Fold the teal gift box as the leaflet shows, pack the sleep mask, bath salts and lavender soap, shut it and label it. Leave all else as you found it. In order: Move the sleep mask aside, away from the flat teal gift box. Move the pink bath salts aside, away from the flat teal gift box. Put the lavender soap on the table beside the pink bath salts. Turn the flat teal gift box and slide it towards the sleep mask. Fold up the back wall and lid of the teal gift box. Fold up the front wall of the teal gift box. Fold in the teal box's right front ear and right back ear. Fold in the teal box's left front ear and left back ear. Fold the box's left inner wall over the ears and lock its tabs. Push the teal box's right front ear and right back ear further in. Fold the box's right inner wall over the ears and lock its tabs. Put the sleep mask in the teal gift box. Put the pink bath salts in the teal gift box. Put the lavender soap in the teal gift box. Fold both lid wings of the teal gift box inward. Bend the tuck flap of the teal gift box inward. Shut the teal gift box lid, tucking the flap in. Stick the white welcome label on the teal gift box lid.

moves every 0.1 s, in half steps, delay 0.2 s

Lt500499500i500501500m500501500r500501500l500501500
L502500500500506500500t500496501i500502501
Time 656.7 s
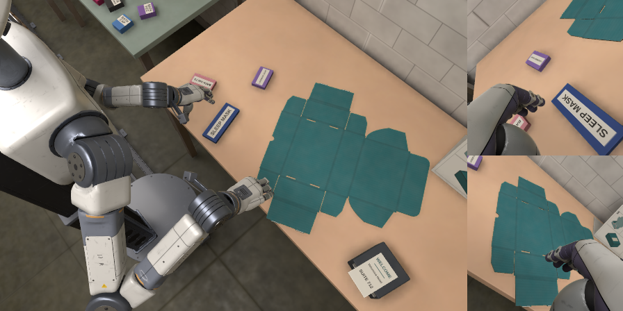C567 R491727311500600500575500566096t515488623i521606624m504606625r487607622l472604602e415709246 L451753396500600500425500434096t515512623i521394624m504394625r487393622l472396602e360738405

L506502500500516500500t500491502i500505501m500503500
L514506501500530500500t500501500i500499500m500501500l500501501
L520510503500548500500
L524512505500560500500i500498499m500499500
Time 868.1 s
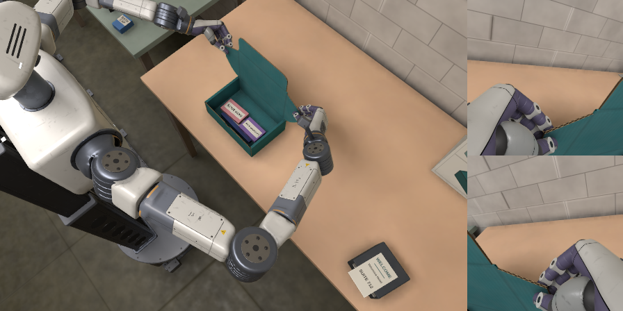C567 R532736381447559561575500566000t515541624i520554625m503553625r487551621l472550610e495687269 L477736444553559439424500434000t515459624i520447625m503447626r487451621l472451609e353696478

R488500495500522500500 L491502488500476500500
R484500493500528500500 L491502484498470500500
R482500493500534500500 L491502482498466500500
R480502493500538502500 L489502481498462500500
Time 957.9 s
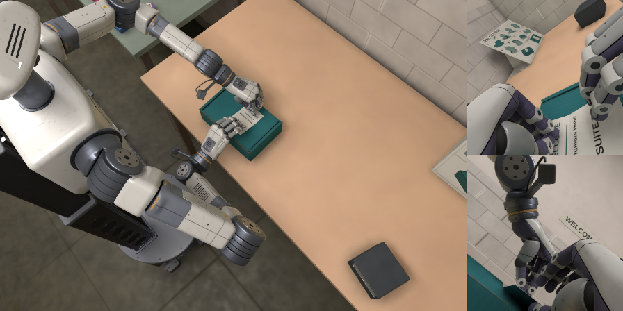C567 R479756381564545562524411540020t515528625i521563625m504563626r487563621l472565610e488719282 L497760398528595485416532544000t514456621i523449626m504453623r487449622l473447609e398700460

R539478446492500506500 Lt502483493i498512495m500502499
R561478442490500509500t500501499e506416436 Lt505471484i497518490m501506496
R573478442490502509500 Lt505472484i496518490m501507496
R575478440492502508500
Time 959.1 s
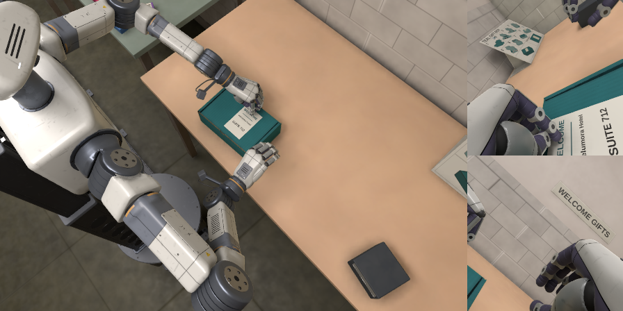C567 R507745351558561554535421551017t515531624i521563625m504563626r487563621l472565610e481682251 L497760398528595485416532544000t515449618i525454624m503451624r487449622l473447609e398700460

Lt499508502
Lt498508502i500498501m500498501
hold
L500504502t498508502i501497501
L498498502
L496488498
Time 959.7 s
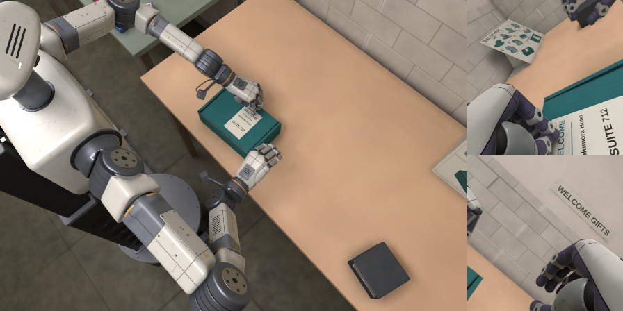C567 R508745350557561554536422551017t515531624i521563625m504563626r487563621l472565610e481680250 L497760398528595485416532544000t514452618i523451625m503452624r487449622l473447609e398700460

L492480492500498500500t497508502i501497501
L479478479500498500500
L466488468500496500500i500501500
L460496460t500489495i498508497m500503498
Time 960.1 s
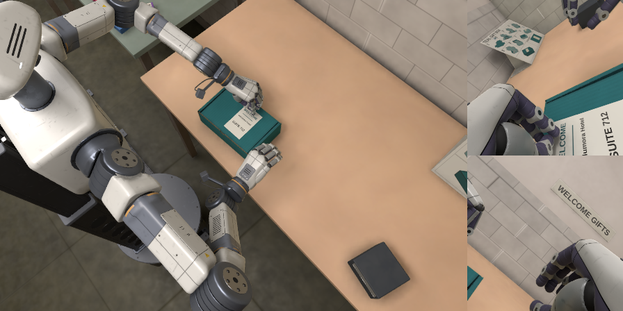C567 R508745351557561554536422551017t515531624i521563625m504563626r487563621l472565610e481680250 L496757396528595486415531543000t513459620i525448626m503450625r487449622l472447609e396701461

L464506462500496500500t502475487i496516493m501508496
L472512472t503471483i497518491m501510495e488528495
L483520481t502481490i496507497m501508496
L494520492t500497499i499500500m502504498
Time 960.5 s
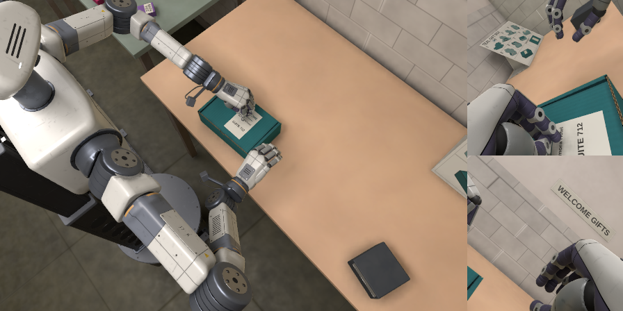C567 R508745351557561554536422551017t515531624i521563625m504563626r487563621l472565610e481680250 L489757390528595486415531541000t513451616i524458623m502449625r487449622l473447609e393707461

L498520496t499507504i502498500m502502499
L500512500t498514507i500494502m502500500
L498506500t497516507i501493502
L496498498m501500500
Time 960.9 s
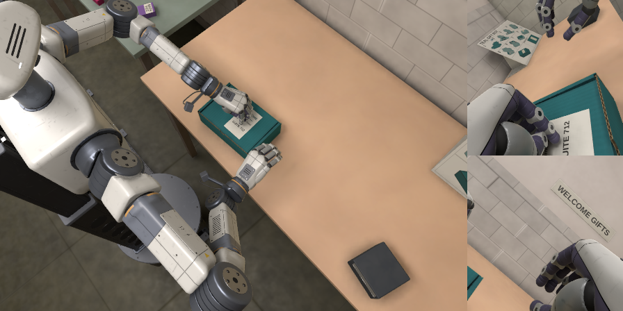C567 R508745351557561554536422551017t515531624i521563625m504563626r487563621l472565610e481680250 L488760388529595486415532541000t513446614i523456623m503451625r487449622l473447609e392710460

L496490494t496515506
L489482489i502495502
L483480481
L477490475t495514505
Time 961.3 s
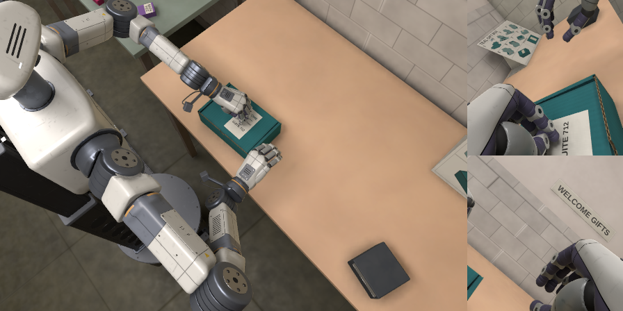C567 R508745351557561554536422551017t515531624i521563625m504563626r487563621l472565610e481680250 L487759388528595486415531541000t514447615i523454623m504450625r487449622l473447609e392710460

L474500473i502495503
L481512481
L489520489i502495502
L496522496i502495502
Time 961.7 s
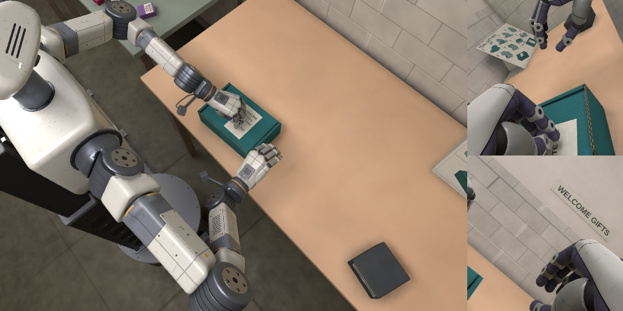C567 R508745351557561554536422551017t515531624i521563625m504563626r487563621l472565610e481680250 L483757383528595486415531541000t514448615i524453624m504451625r487449622l473447609e391712459

L498518498
L500512500i502495502
Li502495501
hold
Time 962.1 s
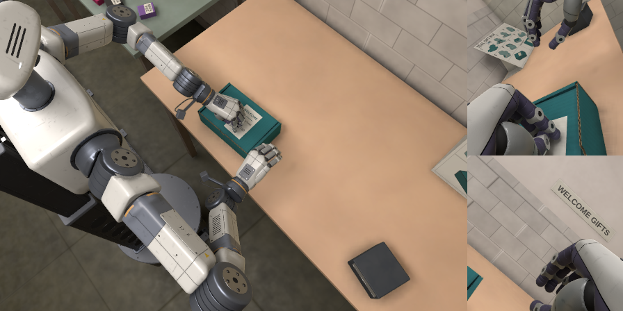C567 R508745351557561554536422551017t515531624i521563625m504563626r487563621l472565610e481680250 L482760382529595486415532541000t514448615i524452625m504451625r487449622l473447609e390715458

Lt495512504i502496501
L498510500
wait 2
Rt500487500i500513500m500512499r500511500l500511500 L498504500t495514504i502492502m500496501r500497500l499497501
Rt500479500i500521500m500518499r501518501l498520500 L498496500t495525506i503482504m499487502r500487501l496486502
Rm500516500l499519500 L500484500t495536505i503467504m498468503r500477501l499475501
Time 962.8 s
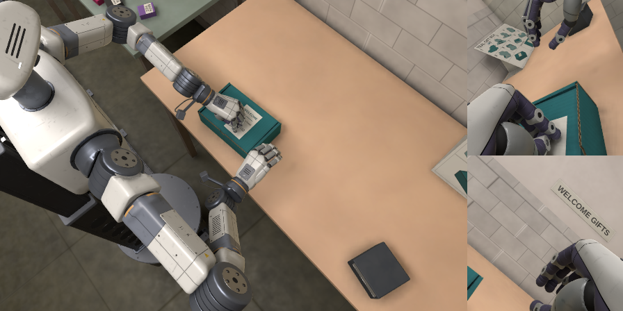C567 R508745351557561554536422551017t515531624i521563625m504563626r487563621l472565610e481680250 L482761382529595487415532542000t514449615i525452625m504451624r487449622l473447609e389716458

Rm500511500r500512500l501510499 L500468502t497535504i502469503m500468501r500475500l501474499
L496460504t501525501i498478499l503485499e507470514
L491458511t502512501i498492498r500489499l502490498
L476458527t502503501i498495498r500493499
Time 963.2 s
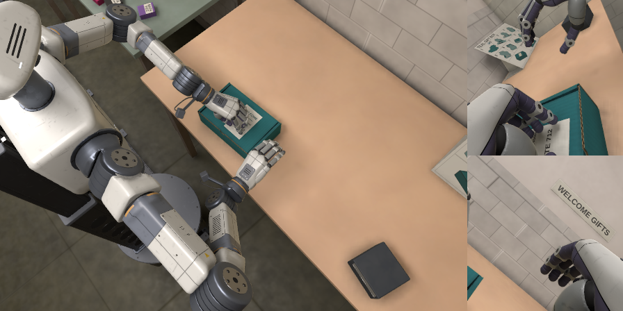C567 R508745351557561554536422551057t515511624i521583625m504582625r488582622l472586610e481680250 L482758382528595486415531541042t510482621i527425630m503424627r487427623l471423611e390714459

L459460547t502499501i497496497m500499500
L440460566t502499501i497497498
L426458576t501499501
L421458585e399442560
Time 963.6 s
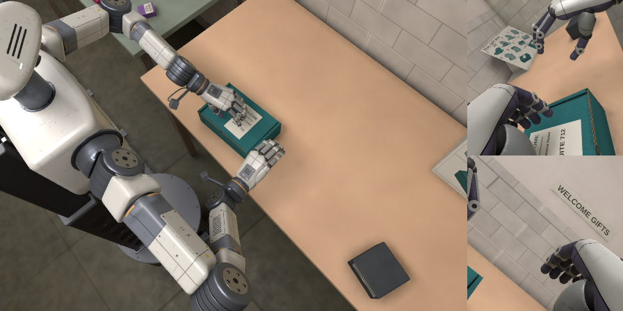C567 R509745350557561554536422551059t515509624i521584625m504585625r487585622l473586609e480680250 L477750387528595487414531541061t512492623i524416627m504416625r487415622l473413609e386708465

L421458585t501499501e397434552
L423462583e390432545
L423462583e388428535
L425462581i499501499e389430523
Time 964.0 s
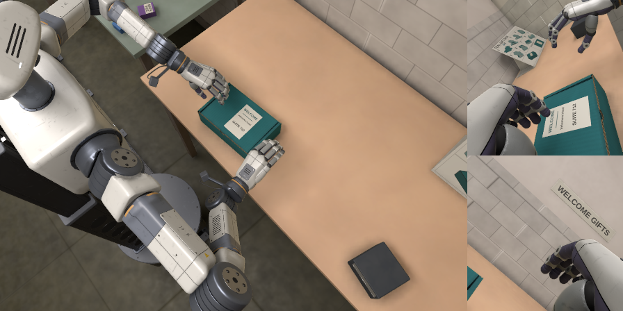C567 R508745351557561554536422551059t515509624i521584625m504585625r487585622l473586609e481680250 L461740405529595487415532541061t514491624i522415626m504416625r487415621l473413609e362694478

L430464574t501500500
L445472557
L464482538
L483492519
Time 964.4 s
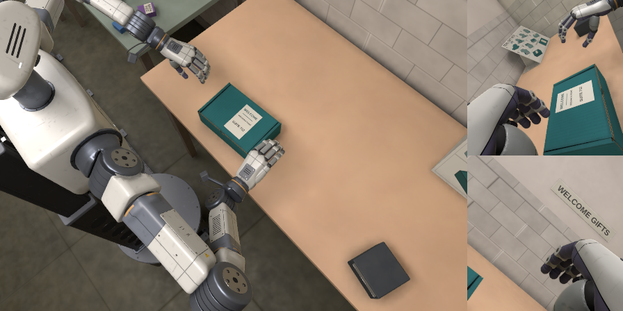C567 R508745351557561554536422551059t515509624i521584625m504585625r487585622l473586609e481680250 L446733420529595486415532541060t515491624i521416625m504416625r487415621l473413609e341683481

hold
hold
hold
hold
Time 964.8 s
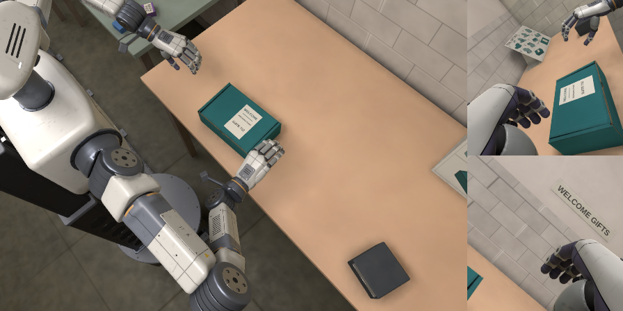C567 R508745351557561554536422551059t515509624i521584625m504585625r487585622l473586609e481680250 L443732423528595486415532541060t515491624i521416625m504416625r487415621l473413609e338681480

hold
hold
hold
hold
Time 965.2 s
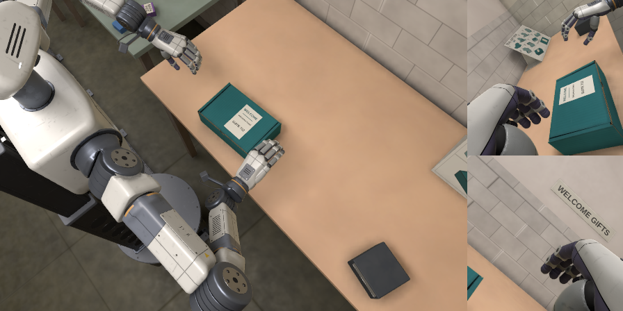C567 R508745351557561554536422551059t515509624i521584625m504585625r487585622l473586609e481680250 L443732423528595486415531541060t515491624i521416625m504416625r487415621l473413609e338681480

hold
hold
hold
hold
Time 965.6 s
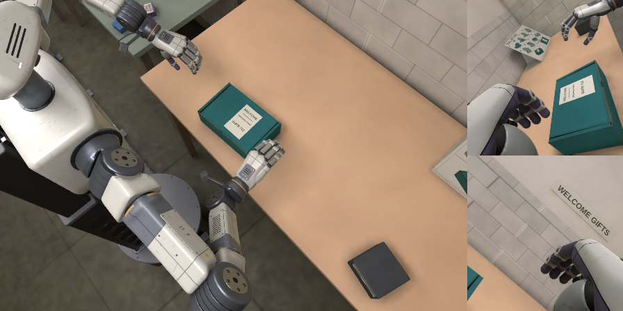C567 R508745351557561554536422551059t515509624i521584625m504585625r487585622l473586609e481680250 L443732423528595486415531541060t515491624i521416625m504416625r487415621l473413609e338681480

done
